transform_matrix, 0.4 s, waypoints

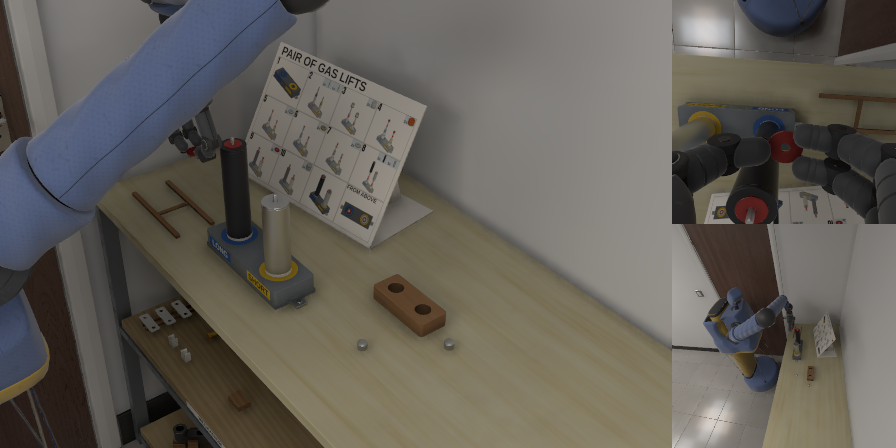R 555 10 237, 0 1 -100, 4 100 1, 18, tips 0 -23 159, 15 17 160, -15 18 160. Base. Camera -178 -1323 1114, 51 64 -57, 78 -62 0
matrix: -0.999 0.043 0.000 0.555 0.043 0.999 0.012 0.010 0.001 0.012 -1.000 0.237; gripper: 0.018; thumb: 0.000 -0.023 0.159; index: 0.015 0.017 0.160; middle: -0.015 0.018 0.160
base: 0.000 0.000 0.000

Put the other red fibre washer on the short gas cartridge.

matrix: -0.999 0.044 -0.007 0.604 0.044 0.999 0.005 -0.142 0.007 0.005 -1.000 0.279; gripper: 0.003; thumb: 0.000 -0.020 0.157; index: 0.015 0.016 0.159; middle: -0.015 0.016 0.159
